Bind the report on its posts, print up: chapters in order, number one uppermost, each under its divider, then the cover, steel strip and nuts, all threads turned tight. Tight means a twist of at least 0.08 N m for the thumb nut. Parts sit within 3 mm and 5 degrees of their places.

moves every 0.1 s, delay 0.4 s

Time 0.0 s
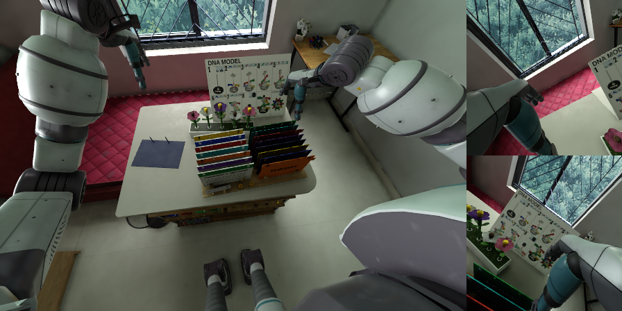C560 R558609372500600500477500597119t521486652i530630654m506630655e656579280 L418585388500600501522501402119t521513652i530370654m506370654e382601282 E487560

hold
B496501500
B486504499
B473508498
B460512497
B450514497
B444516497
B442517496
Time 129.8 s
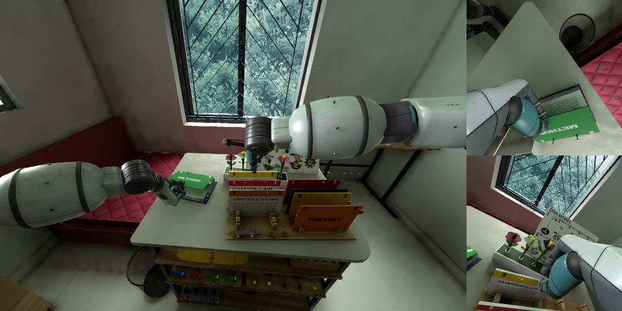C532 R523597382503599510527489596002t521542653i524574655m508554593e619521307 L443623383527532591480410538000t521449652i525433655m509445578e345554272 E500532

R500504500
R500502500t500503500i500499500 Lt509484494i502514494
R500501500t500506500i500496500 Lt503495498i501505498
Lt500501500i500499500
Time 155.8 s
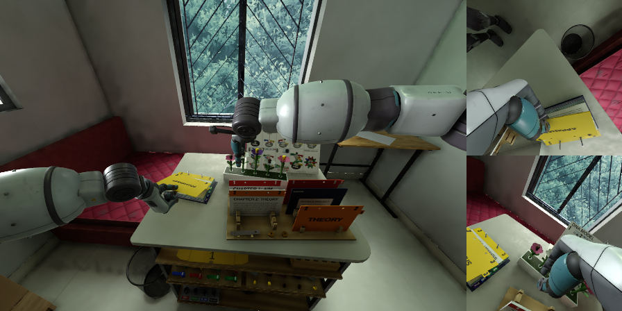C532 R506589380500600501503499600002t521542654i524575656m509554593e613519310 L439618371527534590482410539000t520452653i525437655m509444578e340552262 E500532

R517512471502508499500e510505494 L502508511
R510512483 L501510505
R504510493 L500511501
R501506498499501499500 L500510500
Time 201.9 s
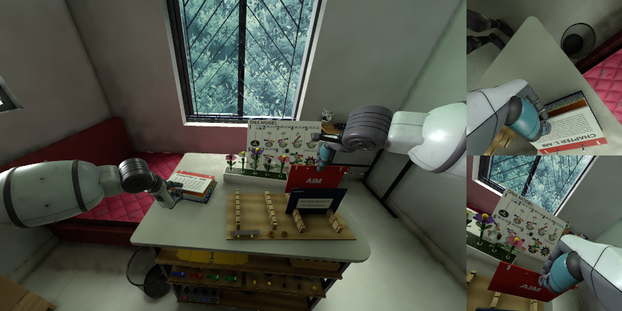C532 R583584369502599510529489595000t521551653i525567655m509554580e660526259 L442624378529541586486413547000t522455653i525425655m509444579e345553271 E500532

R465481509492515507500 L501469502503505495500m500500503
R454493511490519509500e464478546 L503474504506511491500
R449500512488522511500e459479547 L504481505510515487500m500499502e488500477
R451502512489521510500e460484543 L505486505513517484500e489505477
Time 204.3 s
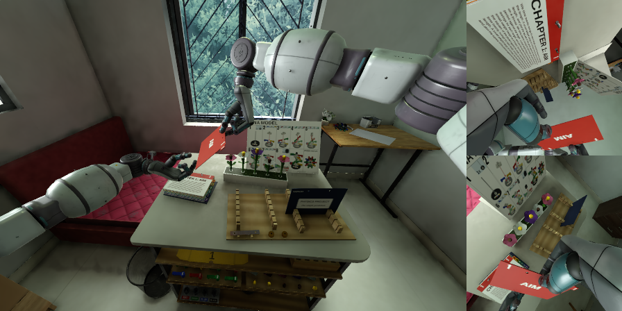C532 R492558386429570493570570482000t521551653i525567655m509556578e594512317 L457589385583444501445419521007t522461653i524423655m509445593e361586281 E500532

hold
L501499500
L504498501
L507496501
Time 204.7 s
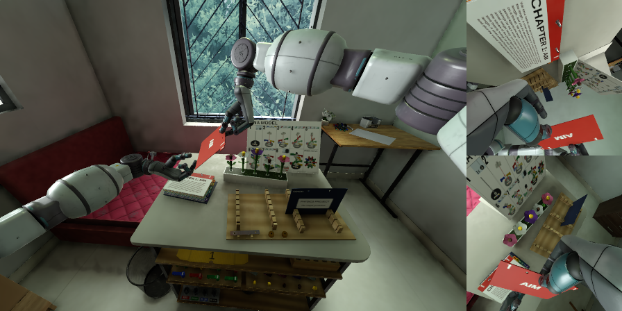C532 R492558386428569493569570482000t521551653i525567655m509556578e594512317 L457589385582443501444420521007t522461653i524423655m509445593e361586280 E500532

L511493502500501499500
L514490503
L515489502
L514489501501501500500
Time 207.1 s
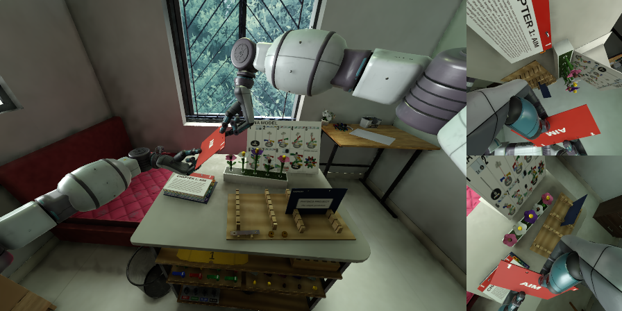C532 R492559386428569493569570482000t522551653i525567655m509556578e594512317 L467582386582442499444420522000t521450652i526434655m509446589e364586284 E500532

Rt501499500i500501500 Lt508481493i503519492m500500496
Rt500497500i499502500
Rt500496499i499503499
Rt500497500m500500501 Lt509481493m500499498
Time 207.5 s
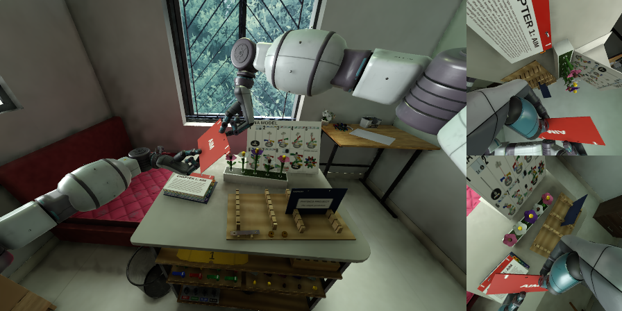C532 R492559386428569493569570482000t521549653i525569655m509556578e595512317 L467582386582442499444420522000t518449652i525435654m509446584e364585285 E500532

Rt500498500i500502500m500501504
R500499500t500498501m500499506
R503496500m500498509
R508493501m500499505
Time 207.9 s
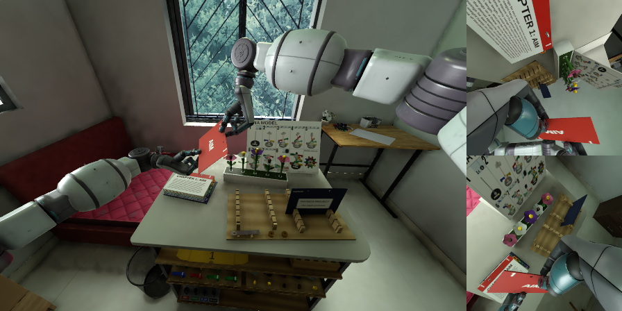C532 R492558386428569493569570482000t521546653i524571654m509556578e595512317 L467583386582442499444420522000t518449652i525435654m509446580e364586284 E500532

R513489501501498499500m500500503 L497502498498497502500
R516487501502495499500m500500505 L494504495496493505500
R513490501504488498500 L489506490493487508500t510481493m500499500
R509497501507481496500 L485508487490483512500
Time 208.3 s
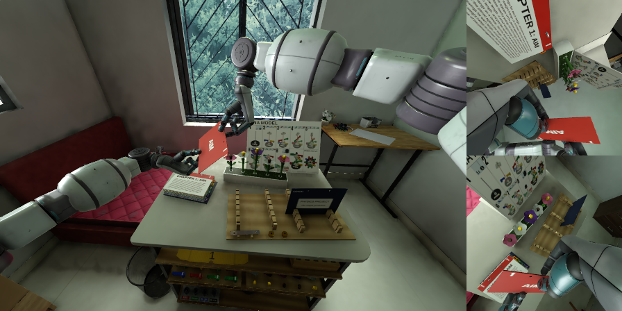C532 R493558386428569493569570482000t521544653i524573655m509555585e595512317 L467583386582442499444420522000t518449652i525435654m509445579e364586284 E500532

R504503500509475495500e498495499 L482510486488481514500e463467463
R501506500511472494500e498494499 L482510486488480515500e466461465
R501508500511471494500m500500501e499498500 L483511486488479515500
R501509500511471494500e501498499 L484511486488479515500
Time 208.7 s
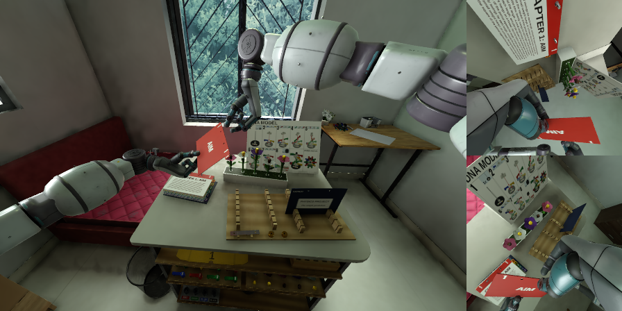C532 R499553386430571489572569491000t521543654i524573655m509555591e597510315 L464585384585448511447418521000t518449652i525435654m509445579e357583278 E500532

R502508500511474494500 L486510487488481514500t511481493
R501507499511476494500 L487508489489483513500
R500506498511478494500 L488507490490484512500
R500506498511480494500 L489508490490484512500
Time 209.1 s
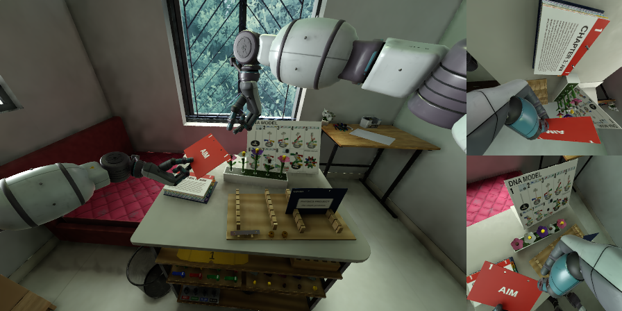C532 R501556386444579474573561531000t521543654i524573655m509555592e597509315 L457590380585472545459411521000t519449652i525435654m509444579e343568263 E500532

R501505498511481494500 L490508491490484512500
R501506498513480494500e510495494 L490508491489483512500
R500507498514478493500 L489509491488482513500
R500507497514477492500 L489511492489482513500t512481493
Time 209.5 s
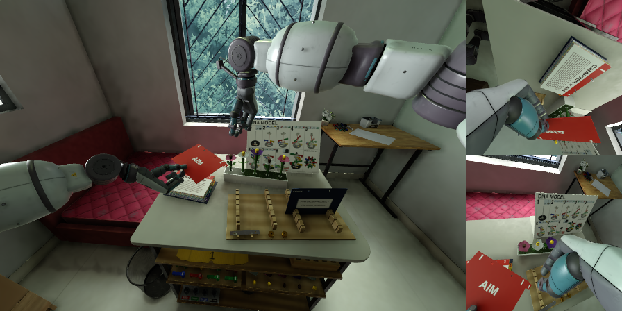C532 R502560386463588470559547566000t521543654i524573655m509555593e598508314 L450596376572496569470408526000t519449652i525435654m509444579e337553256 E500532

R501508496515476492500 L489515493490482512500
R501512496515477493500 L491519495492485510500
R501518497513480494500e515506494 L495525497494491507500
R501528498509486496500e512511497 L498529498496495504500
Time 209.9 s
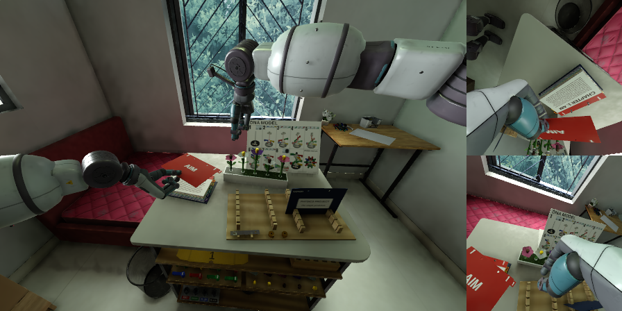C532 R503562385482596478538527588000t521543654i524573655m509555593e602507312 L445600372552519584479408533000t519449652i525435654m509444579e337546256 E500532

R501539499504493498500e508517501 L499529499
R500543500501497499500e503519504 L500523500
R499538500e500518505 L499514501t513480492
R500527499e501513503 L499507500
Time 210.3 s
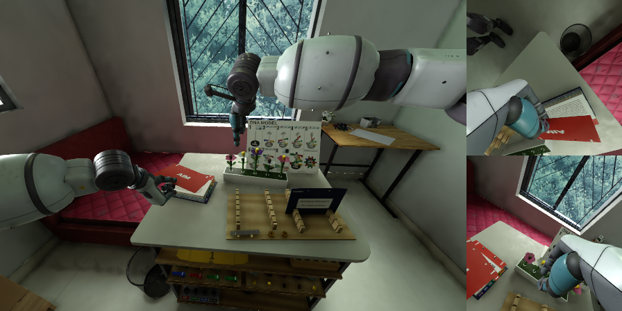C532 R504568384498600496507504600000t521543654i524573655m509555593e608509310 L440609370530534589485409540000t519449652i526435654m509444579e339547261 E500532

R500515499
R500506500 L500500499
hold
hold
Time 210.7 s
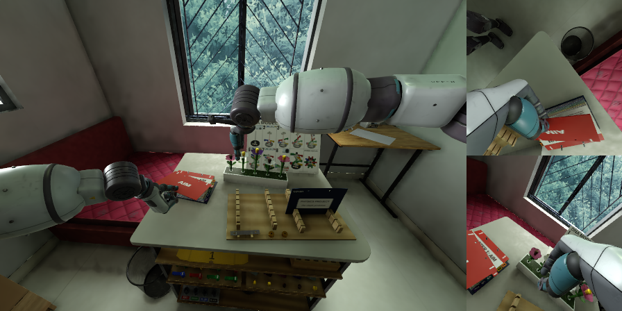C532 R504585384501600500500500600000t521543654i524573655m509555593e610516310 L440619370528536589485410541000t520449652i526435654m509444579e340550263 E500532

hold
hold
hold
hold
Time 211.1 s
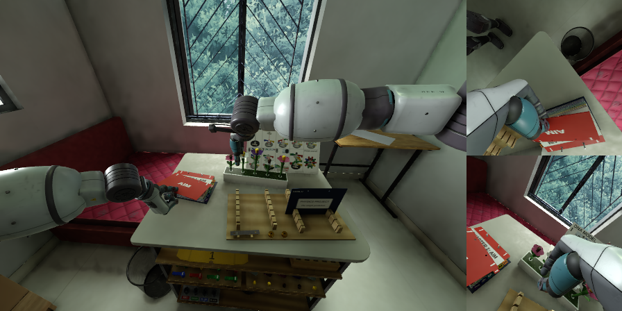C532 R504589384500600500500500600000t521543654i524573655m509555593e610519311 L439620370528536589485410541000t520450652i526435654m509444579e340550263 E500532

hold
R509500497501501500500t500498500i499502501 L501496504500498498500
R519501493501502500500 L502492508499497496500
R534501488501503500500i500501500e527499483 L503489512498495495500
R545501484502504500500e538501475 L504488517498494495500
R553501481502505500500e542504470 L506493521498496496500
R556503480501506500500e543503466 L506499522
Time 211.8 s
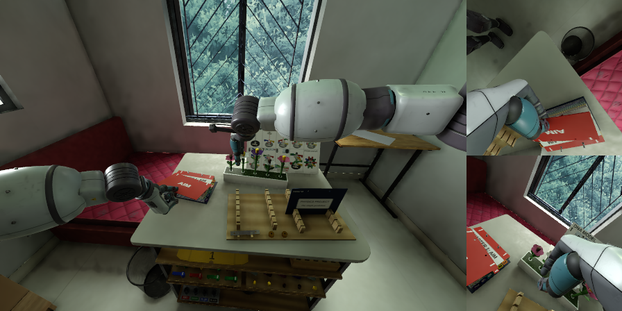C532 R506589384500600500501500600001t521543654i524574655m509555593e612519310 L440619370527536589484410541000t520450652i526435654m509444579e341550263 E500532

R556502480501506500500e542504463 L504504518
R555503480502506499500e540508462 L502508511
R555502479502506499500e539509459 L501509504
R555501479502506499500e536508457 L501509501
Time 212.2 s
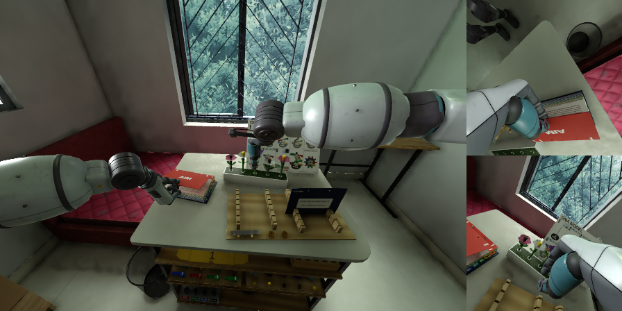C532 R524589377500600503507497600003t521541654i524574655m509555593e627519300 L441615377524537590475413542000t520450652i526435654m509444579e343549268 E500532

R556502479501506499500e534511455 L500510499
R555503480501505499500e532513453 L500510500
R551504482501505500500e528513454 L500508501
R546506484501505500500e523514458 L501506500
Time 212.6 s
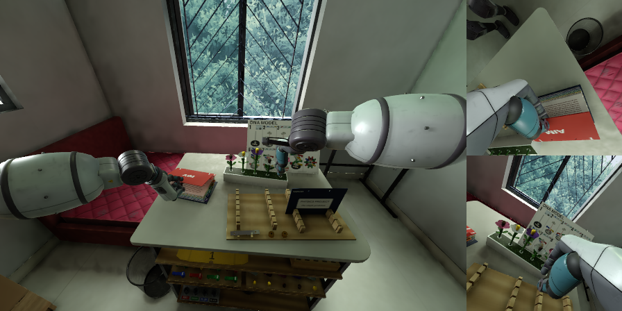C532 R548591368501600507516493598003t521541654i524575655m509555593e645523283 L442618383524537590474413542000t520450652i526435654m509444579e345550272 E500532

R534509488501504499500e515511470 L500504500
R520511492
R508509497500501499500
R502506500
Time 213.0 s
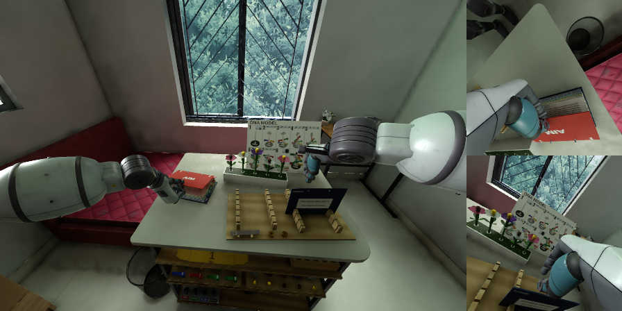C532 R572592360502600509524491597003t521541654i524575655m509555593e659528262 L442622383524537590474413542000t520450652i526435654m509444579e346552273 E500532

hold
R500501500
hold
hold
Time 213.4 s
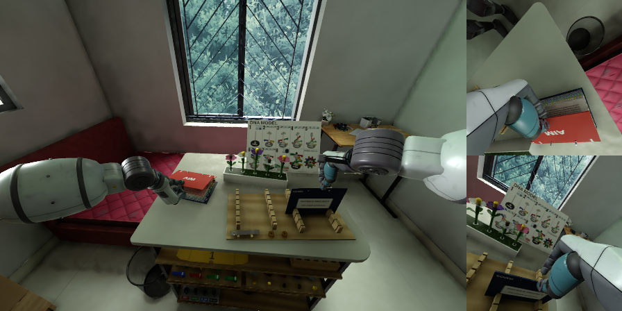C532 R582595356503599510528489596003t521541654i524575655m509555593e664532252 L442622383524537590474413542000t520449652i526435654m509444579e346552273 E500532

hold
R500503501
R500507502
R499511502
R499513501
R500512501
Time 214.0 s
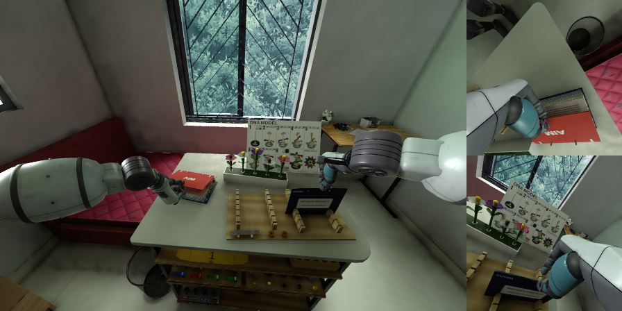C532 R582596356503599510528489595003t521541654i524575655m509555593e664532252 L442622383523537590474413542000t520449652i526435654m509444579e346552273 E500532

R500509500
R500504500
Rt500503500i500498500 Lt510485495i502514495
R500501500t500506500i500495500 Lt503495498i500505498
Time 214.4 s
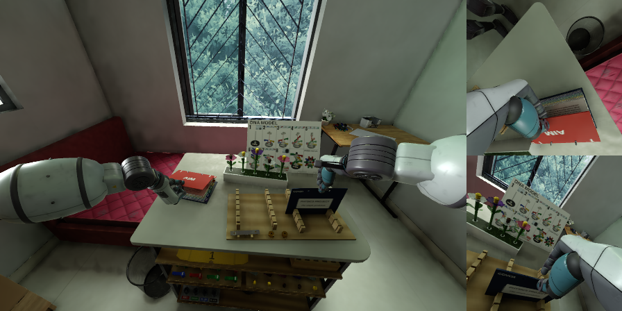C532 R582600356503599510528489595003t521541654i524575655m509555593e664533254 L442622383523537590474413542000t520449652i526435654m509444579e346552273 E500532

Rt500506500 Lt500501500i500500499
Rt501506500i501495500 Li500499500
Rt501501500i501495500 Lt501500500
Rt500502499 Lt501501500i500499500
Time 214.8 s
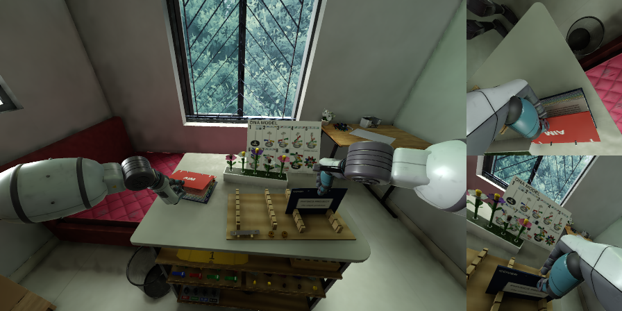C532 R582603357503599510528489595002t521542654i524574655m509555593e664534254 L442622383523537590474413542000t520449652i526435655m509444579e346552273 E500532

Rt500506498i500496498m500500499 Lt501503500i500498499
Rt501510497i501493497m500499496 Lt501505500i499496499
Li500496500
Rt502510497i501493498m500500496 Lt500501500i500498500
